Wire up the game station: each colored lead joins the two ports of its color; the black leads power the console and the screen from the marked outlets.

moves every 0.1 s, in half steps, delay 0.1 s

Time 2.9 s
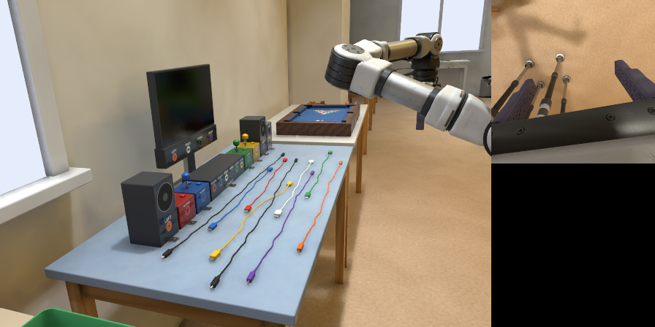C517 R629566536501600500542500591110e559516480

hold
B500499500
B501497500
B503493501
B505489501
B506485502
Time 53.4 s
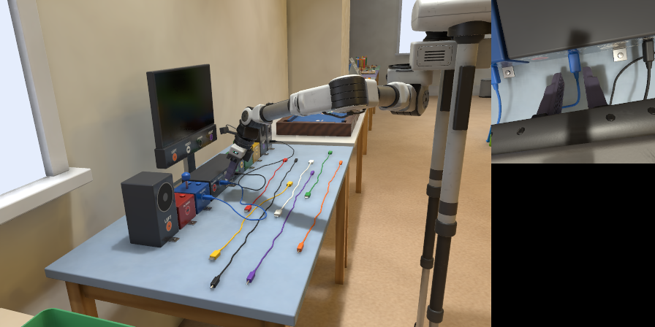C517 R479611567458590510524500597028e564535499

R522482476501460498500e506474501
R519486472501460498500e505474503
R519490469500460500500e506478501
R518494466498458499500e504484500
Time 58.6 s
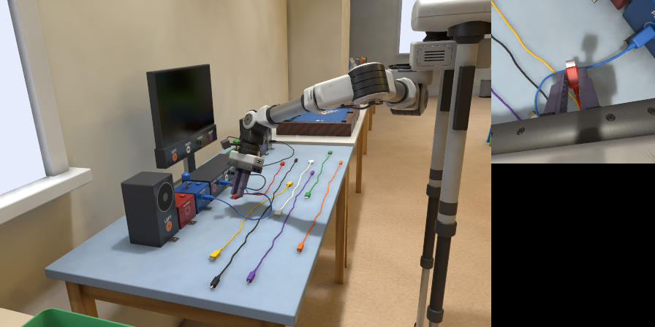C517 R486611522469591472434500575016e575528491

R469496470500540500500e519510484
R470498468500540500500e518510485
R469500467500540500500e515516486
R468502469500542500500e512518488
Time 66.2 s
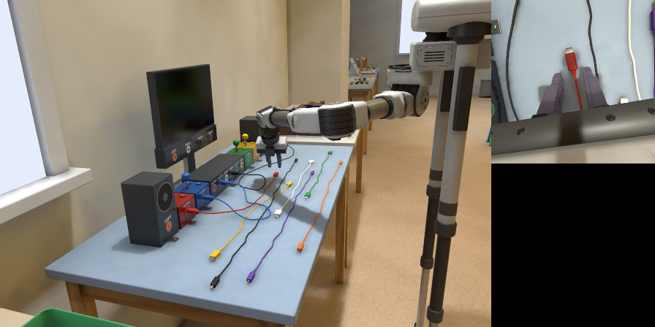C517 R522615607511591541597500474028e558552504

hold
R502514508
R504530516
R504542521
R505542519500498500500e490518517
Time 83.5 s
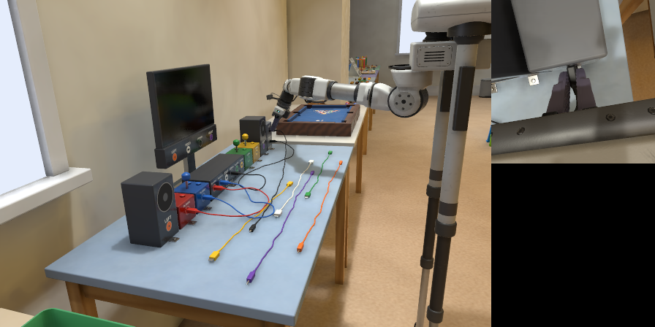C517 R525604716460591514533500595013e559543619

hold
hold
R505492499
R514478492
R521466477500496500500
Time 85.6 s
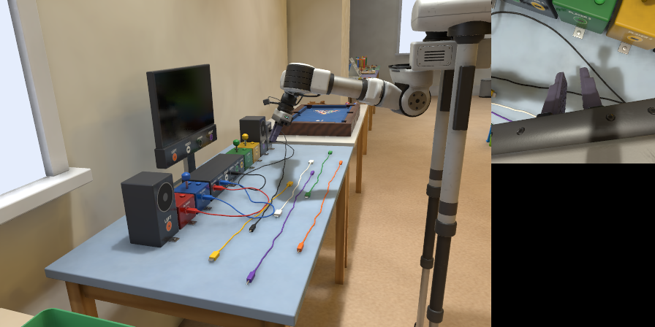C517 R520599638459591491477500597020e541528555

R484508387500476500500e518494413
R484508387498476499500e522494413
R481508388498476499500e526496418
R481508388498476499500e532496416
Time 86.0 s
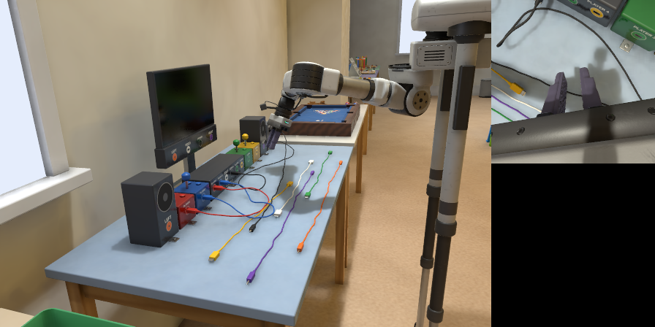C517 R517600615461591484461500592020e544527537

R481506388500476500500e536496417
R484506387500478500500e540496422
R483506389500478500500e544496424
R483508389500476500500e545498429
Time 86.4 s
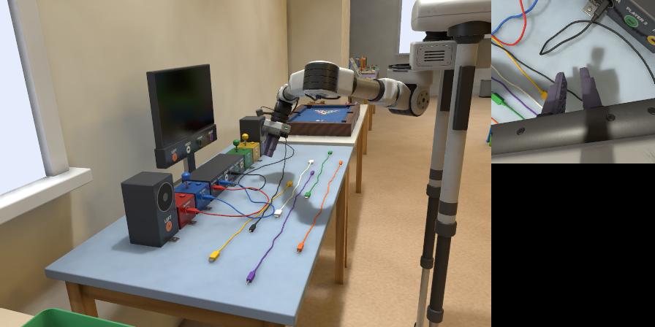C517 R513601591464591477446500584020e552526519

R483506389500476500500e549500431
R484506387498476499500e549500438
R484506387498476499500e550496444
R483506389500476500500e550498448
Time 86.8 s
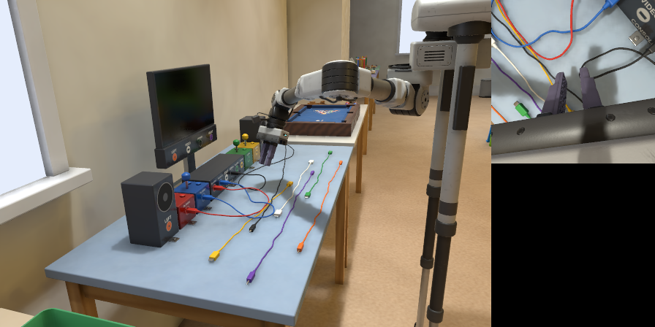C517 R510603568469591472433500574020e562526505

R483508389500476500500e549502450
R483508389500476500500e547502456
R483506389499478502500
R483508389499478502500
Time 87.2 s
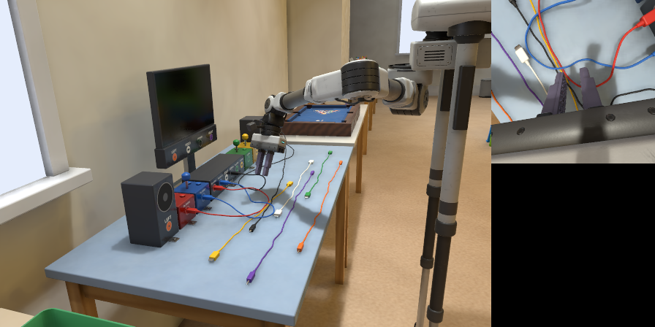C517 R506604545475591467421500561020e572526494

R484510387500476500500e540508468
R483514389498476499500e531508476
R482518391498476499500e527512479
R483528401500478500500e520520482
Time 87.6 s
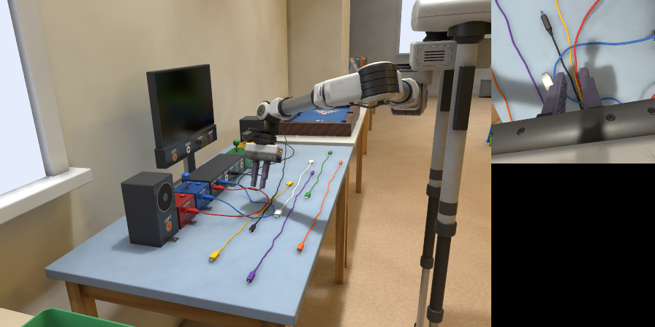C517 R503606522480591463412500547020e580527488

R487536413500480500500e513522487
R492534437499486502500
R495528457499490502500
R497518477500494500500
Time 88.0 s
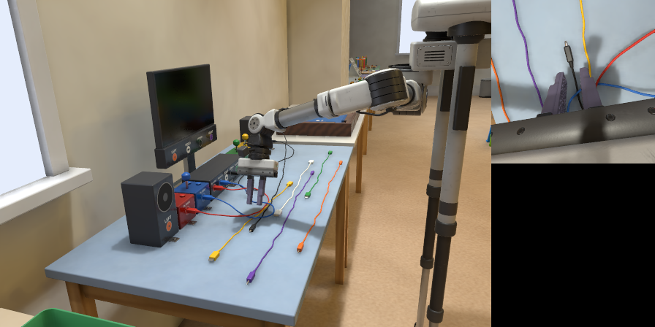C517 R500613504486591460406500534020e583532485

R496508491
R498502499
hold
hold
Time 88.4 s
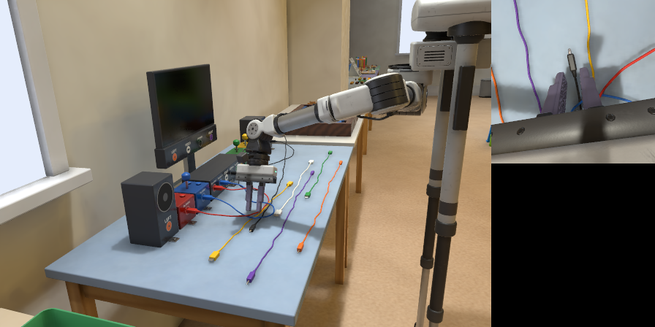C517 R500615501487591460405500532020e583534484

R498516492
R498532485
R495542481
R495540481e496520500
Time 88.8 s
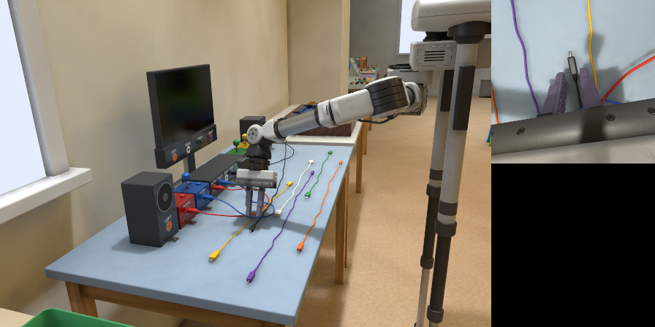C517 R500620499487591460405500532020e583536484

R496536484499500502500e498516499
R497528489e498514499
R499514495e497506501
R499504497e500500500
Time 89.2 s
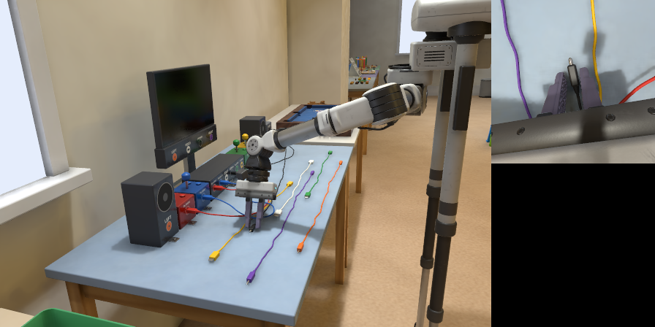C517 R499626496487591460405500532020e583540484

hold
R500500500500500500480
hold
hold
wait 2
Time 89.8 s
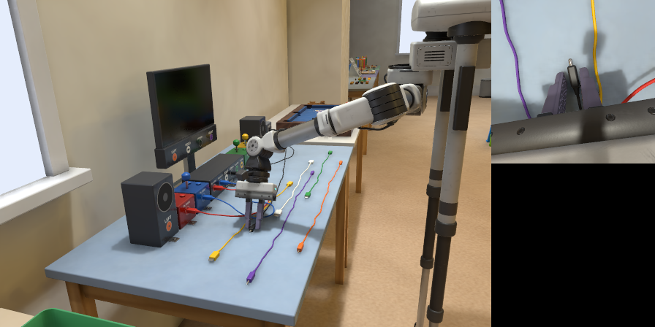C517 R499627496486591460405500532013e582540484

hold
R500498500
R509484496
R520468494500504500500
R533448492500512500500
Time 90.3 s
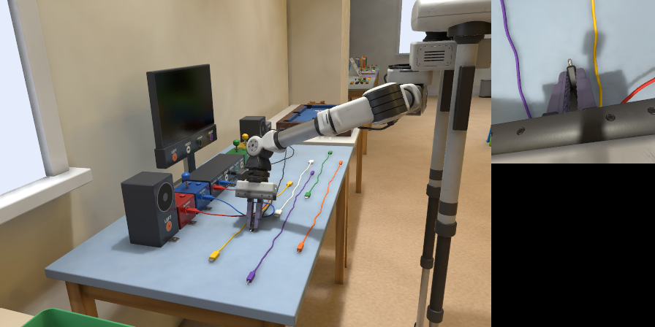C517 R499625496487591460405500532011e583539483

R542434493500520500500
R551420501500526500500e572436481
R560414513501530498500e578430487
R562418537501532498500e572440492
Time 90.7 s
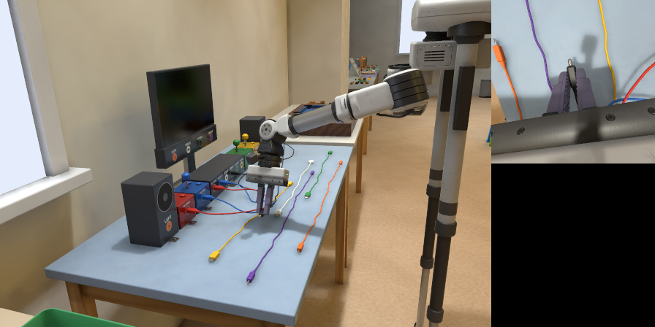C517 R508612495481590462410499544011e595530479

R557428560501532498500e560478490
R542442581500532500500e535494493
R525454597500532500500e506490501
R509466608500532500500e473484514
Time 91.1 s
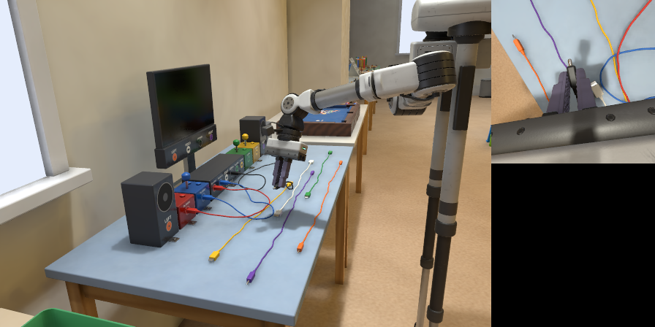C517 R519597505473591467422500563011e608522477

R495474612501532498500e453494516
R479482611501532498500e433526513
R470488611500530500500e424530517
R464492609500530500500
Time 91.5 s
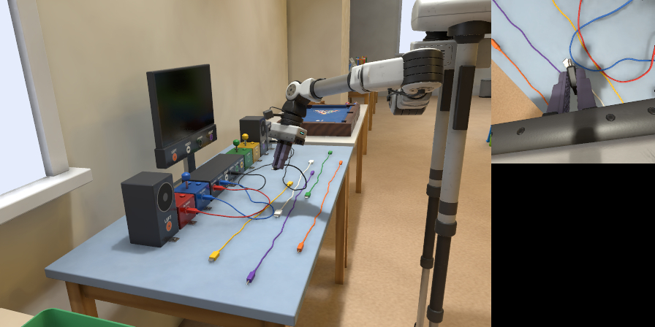C517 R518591528467591474439500579011e600522480

R462490610500532500500
R460492609500532500500
R461494607502532501500e424500548
R461494607502532501500e428498553
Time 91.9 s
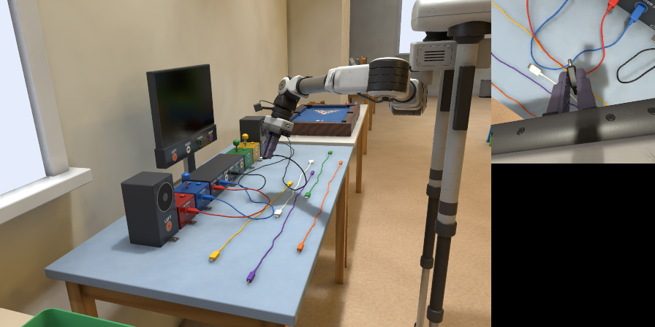C517 R511589551462591482458501591011e582525487

R461492607502532501500e431500556
R459492606500532500500
R455492606500532500500
R448496602502532501500
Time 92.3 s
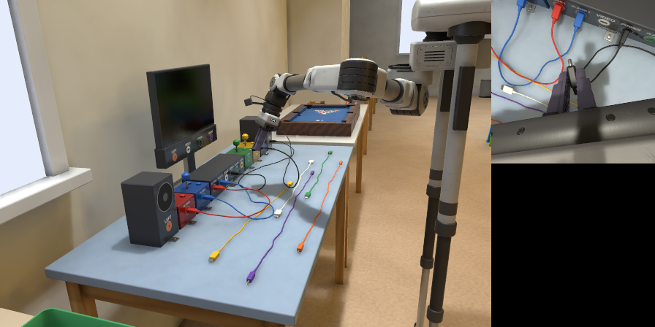C517 R502588573459591491479500598011e568525499

R438500595502532501500e442516565
R426504584500530500500e447516564
R415504575499530502500e452520564
R404508561501532503500e457530560
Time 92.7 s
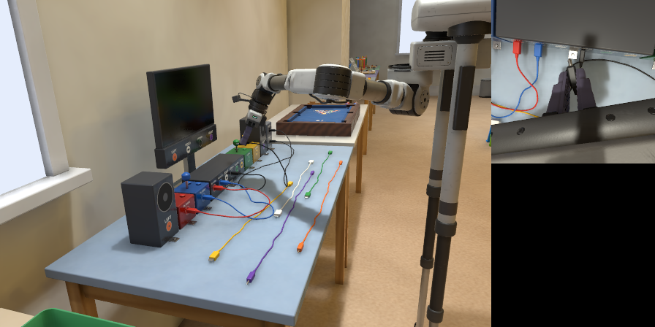C517 R490587593459591501502500600011e555528513

R400512549502532501500e462532559
R405512538502528501500e467532555
R417512529501524503500e473530549
R438506518501518503500e483518536
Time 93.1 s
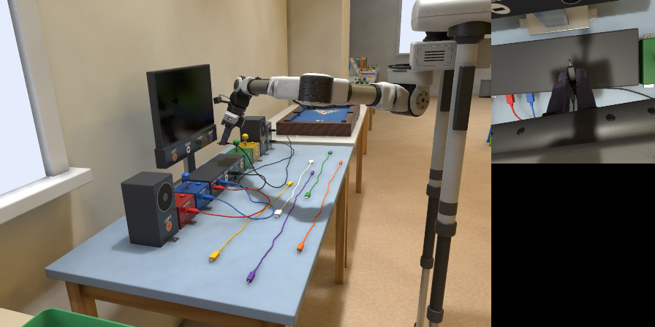C517 R470590604460591510524500597011e547534525

R459506510499512502500
R479502504
hold
hold
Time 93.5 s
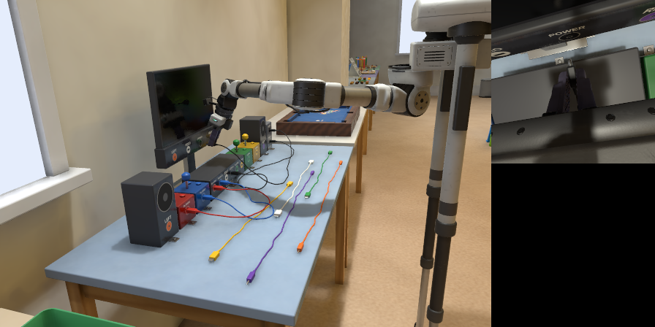C517 R461591607460591513533500594011e544537532

hold
hold
hold
R489496510502500501500
R480494518
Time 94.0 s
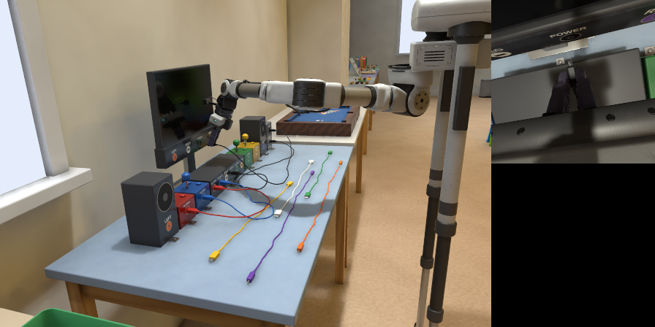C517 R460591607460591513533500595011e544537532

R474494519
R476498513
R480498509
R484500507
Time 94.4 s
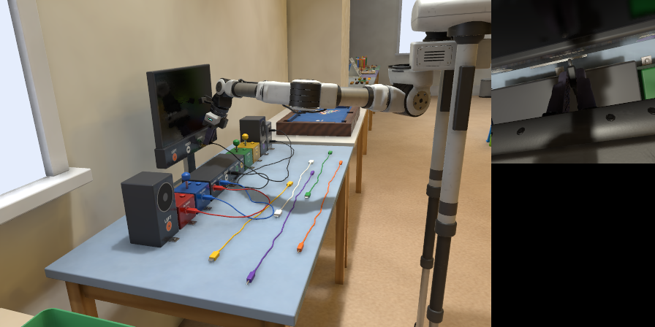C517 R455590611460591514533500594011e542538537

R484498507501500503500
R480498506
R477498507501500505500
R474498508503500507500
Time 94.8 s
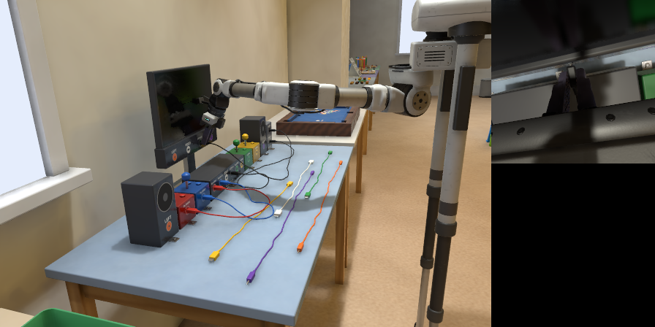C517 R453591612460591514533500594011e541539540

hold
hold
R485498502501500505500
R492498502e499492497
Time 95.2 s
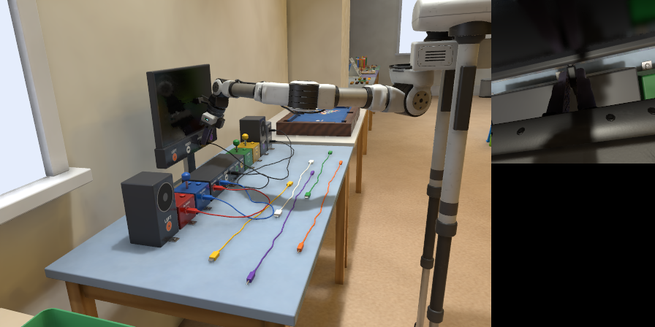C517 R453591612460591514533500594011e541540541

R498498499501500503500
R504498498
hold
hold
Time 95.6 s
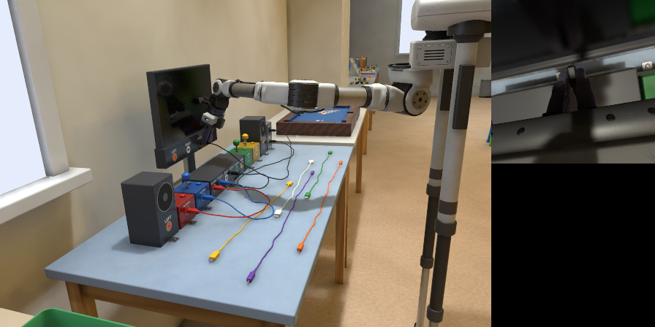C517 R453591612459590514533500594011e541539540

R504498498500500500512
hold
hold
hold
hold
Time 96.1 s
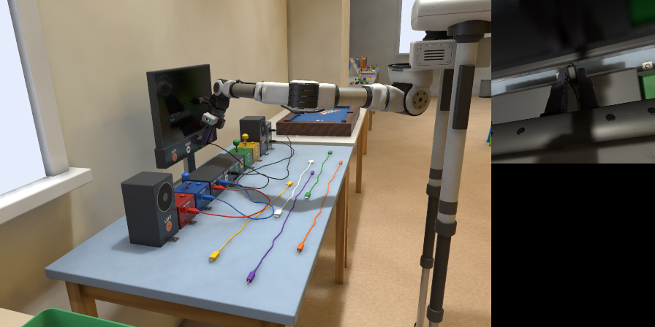C517 R453591611459590514533500594022e541539539

hold
R500498500
R512488496
R527476490500502500503
R540472484500512500500
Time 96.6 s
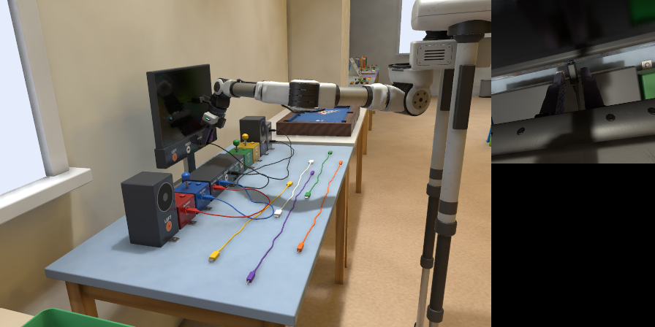C517 R454590611459590514533500594023e541538538

R550474483499522497500e521482450
R558480481499532497500
R565484478500538500500
R568492476500540500500
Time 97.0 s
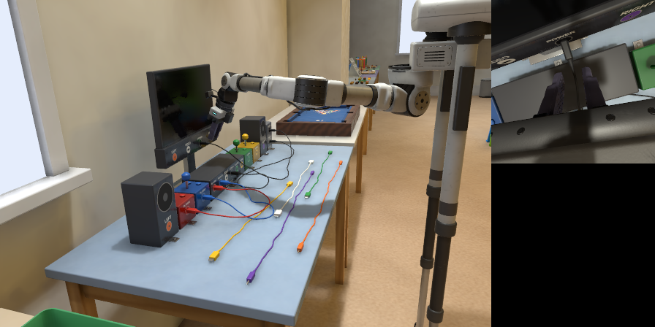C517 R464584608462590520546500589026e545535528

R568502476500540500500e528512438
R568508476498540499500e531512441
R568512476499540497500e530518446
R568516476501542498500e532526447
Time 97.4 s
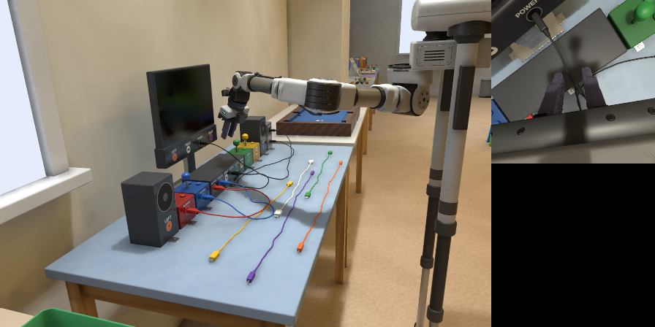C517 R478583603468590529569501572026e552537515

R567520475501542498500e533528450
R566524472500540500500e532530454
R563528473498540499500e533530457
R561530472498540499500
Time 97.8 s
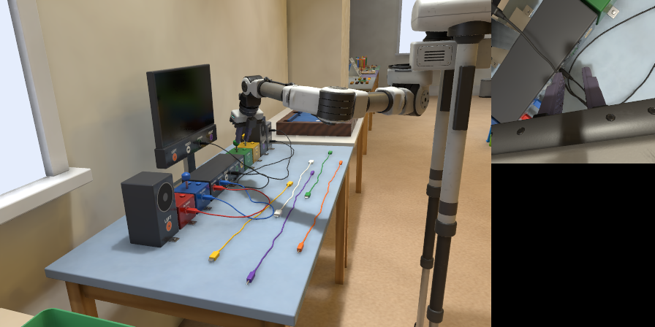C517 R492587598479590537587500549026e559543504

R559534472499540497500
R557536471501540498500
R555538470500540500500e533534469
R554540469498540499500e531528472
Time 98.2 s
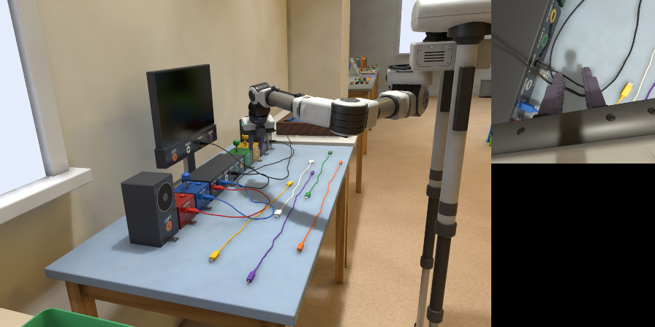C517 R505594592491590542597500522026e565550497

R555540470498540499500e528526477
R555544470498540499500e526530481
R553540471500540500500e528530482
R553542471500540500500e526528483
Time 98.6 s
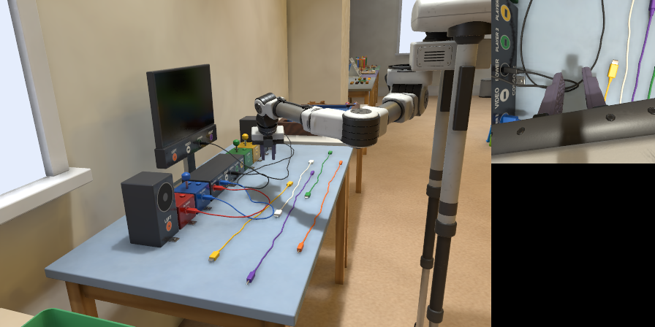C517 R516602586503591542600500494026e571556491

R552544473500538500500
R545542476498536499500
R538536479498530499500
R528526484498522499500
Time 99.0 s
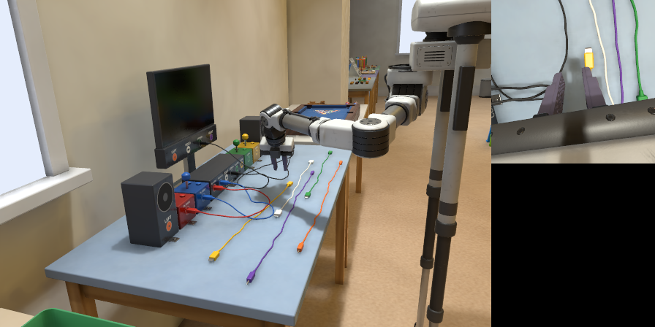C517 R527611580514591540594500467026e577562488

R518518490500514500500
R508510495500508500500
hold
R500500500
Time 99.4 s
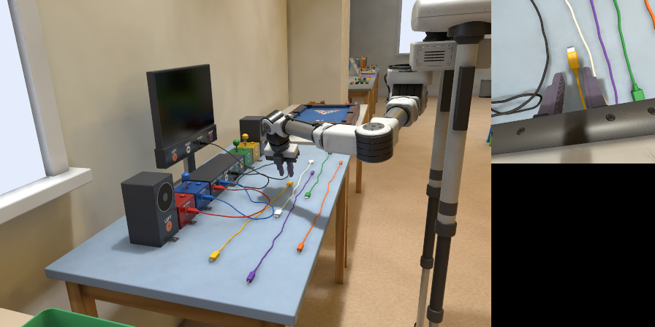C517 R531615578519591538590500456026e579565487

hold
R500502500
R505516508
R510530515500498500500e497510505
R511540521e497514505
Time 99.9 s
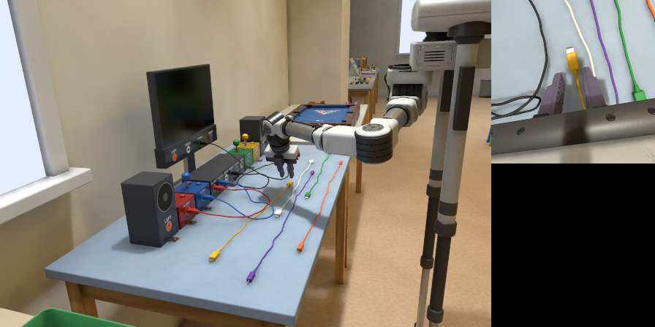C517 R531617579519591538590500456026e578565487

R511540521500496500500
R510536518
R506526513
R503514507
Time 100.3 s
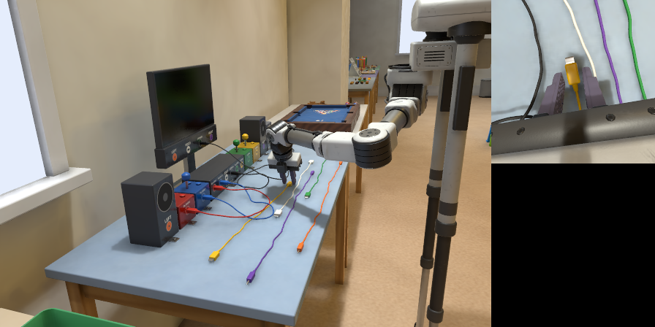C517 R534625583518591538591500457026e578569489

hold
hold
R500500500500500500474
hold
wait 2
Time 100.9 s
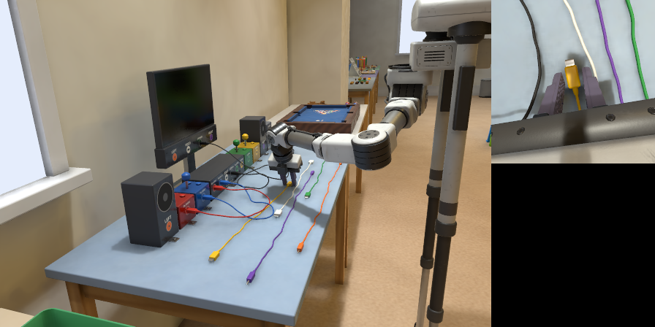C517 R534626583518591538591500458024e578570489

hold
hold
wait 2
R503484507
R506466518500498500500
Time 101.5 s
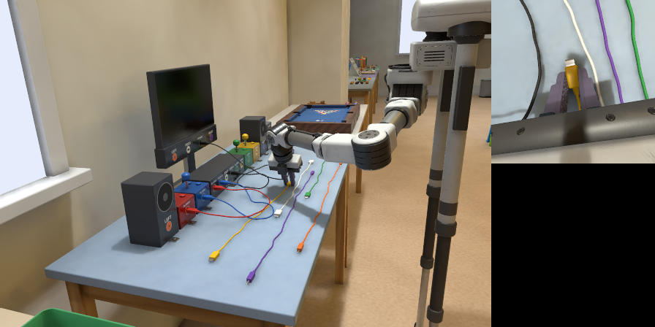C517 R534626583518591538591500458016e578570489

R512456538500496500500
R520456556500492500500e472480516
R528462578500488500500e460480527
R535472596500486500500e448484539
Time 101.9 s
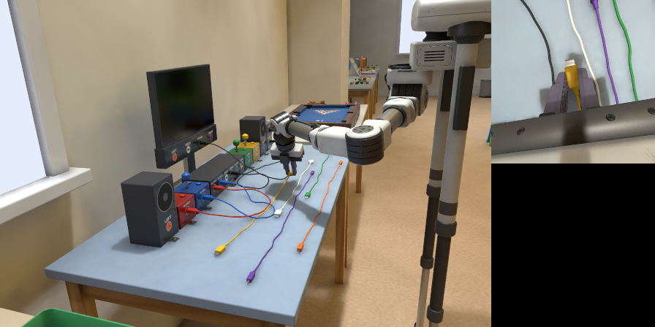C517 R537617592516591539592500461016e574567491

R539484605502486501500e442494554
R538492607503488499500e440498560
R539496605501486498500
R539498605500486500500
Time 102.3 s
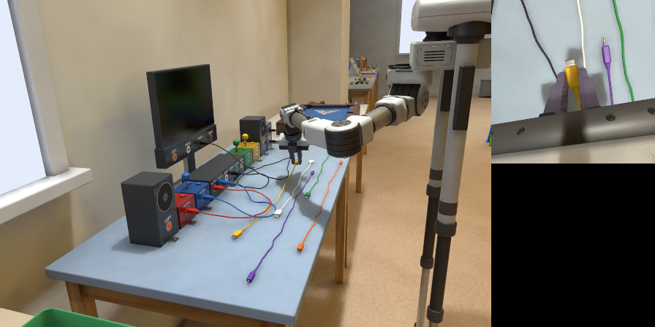C517 R544614614513591540596500470016e562565501

R538498607502486501500
R538498607502486501500e444498592
R539500605500486500500e448500597
R539500605500486500500e453498605
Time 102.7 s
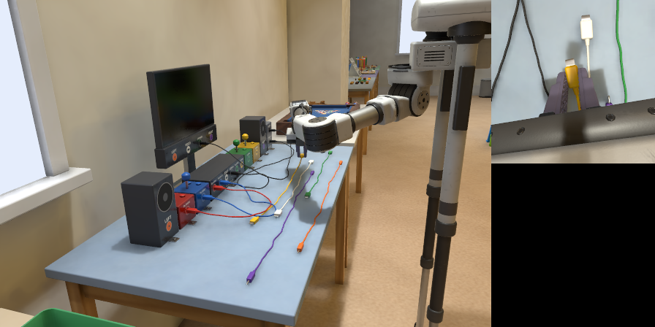C517 R552614636508591541598500480016e550565519

R538498607503486499500e462502610
R538498607502486501500e468500614
R539498605500486500500e476502617
R539498605500486500500e484500619
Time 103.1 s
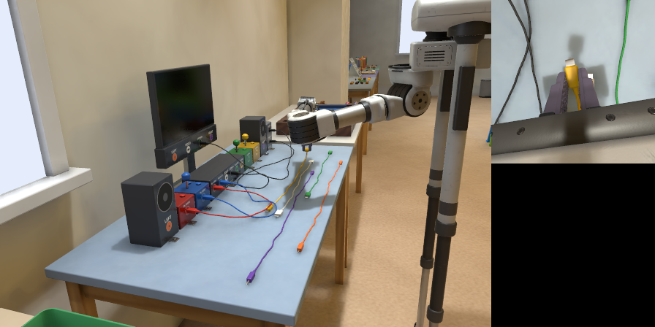C517 R560614658504591542600500490016e541565542

R539498605502486501500e492500617
R536498606502486501500e500496617
R535498608502486501500e509496617
R531498607500488500500e517498615
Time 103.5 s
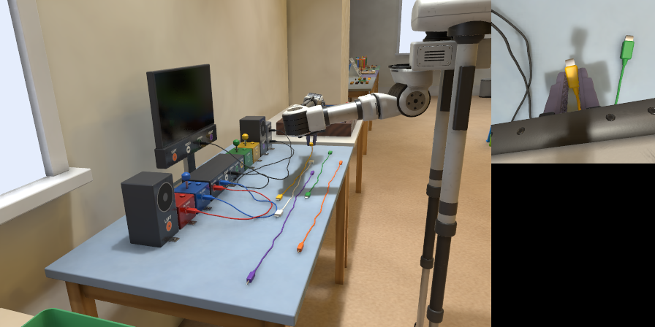C517 R568614680500591542600500500016e539564567

R521500608501488498500e523494609
R506498602503484499500
R473486561502476501500
R443478510502468501500
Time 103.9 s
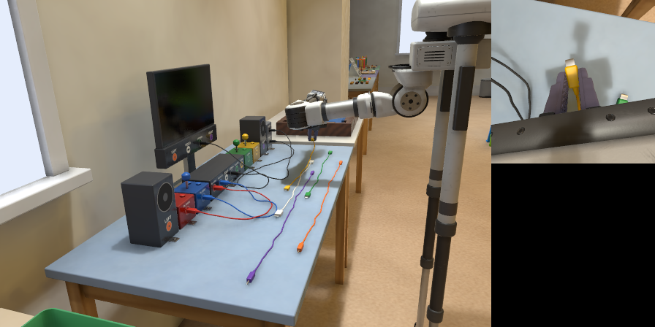C517 R572613701496591542599499511016e544563590

R425480469500462500500
R427488447500460500500e483492450
R430494439500460500500e483494443
R434498435500460500500e485492444
